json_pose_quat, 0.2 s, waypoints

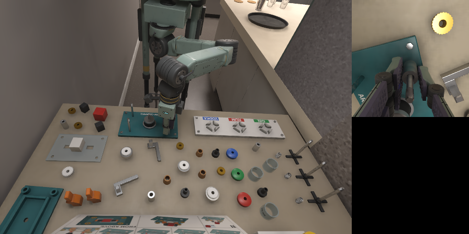R 701 148 46, 0 0 -100, 100 -3 0, 21. Base. Camera 1129 225 571, -68 -8 -73, -21 97 9
{"arm": {"position": [0.701, 0.148, 0.046], "rotation": [0.001, 0.718, 0.696, 0.001], "gripper": 0.021}, "base": [0.000, 0.000, 0.000]}

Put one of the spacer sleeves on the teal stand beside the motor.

{"arm": {"rotation": [0.003, 0.719, 0.695, 0.001], "gripper": 0.029}}
